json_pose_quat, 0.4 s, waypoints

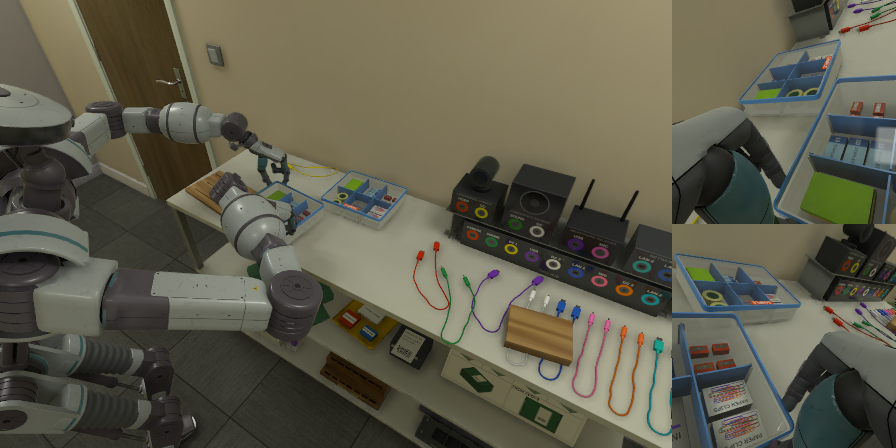R 626 96 64, 8 12 -99, 92 -39 3, 20, tips 22 30 153, 22 86 154, 9 54 93. L 711 378 64, -3 -15 -99, -93 36 -3, 21, tips 19 -29 153, 22 -86 155, 9 -55 83. Base. Camera 376 -893 943, 31 69 -65, 89 -45 -5
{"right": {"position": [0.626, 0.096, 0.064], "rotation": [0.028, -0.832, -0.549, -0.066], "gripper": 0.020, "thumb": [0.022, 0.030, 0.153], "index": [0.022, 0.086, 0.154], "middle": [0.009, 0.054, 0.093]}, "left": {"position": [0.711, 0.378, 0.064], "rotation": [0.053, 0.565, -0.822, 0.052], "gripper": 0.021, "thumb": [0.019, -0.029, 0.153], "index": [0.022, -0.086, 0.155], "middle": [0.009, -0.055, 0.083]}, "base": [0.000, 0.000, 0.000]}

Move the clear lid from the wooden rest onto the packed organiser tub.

{"right": {"position": [0.627, 0.098, 0.060], "rotation": [0.028, -0.833, -0.549, -0.068], "gripper": 0.006, "thumb": [0.025, 0.040, 0.151], "index": [0.024, 0.076, 0.152], "middle": [0.009, 0.054, 0.092]}, "left": {"position": [0.711, 0.376, 0.059], "rotation": [0.054, 0.565, -0.822, 0.052], "gripper": 0.006, "thumb": [0.023, -0.032, 0.153], "index": [0.022, -0.085, 0.155], "middle": [0.009, -0.055, 0.084]}}
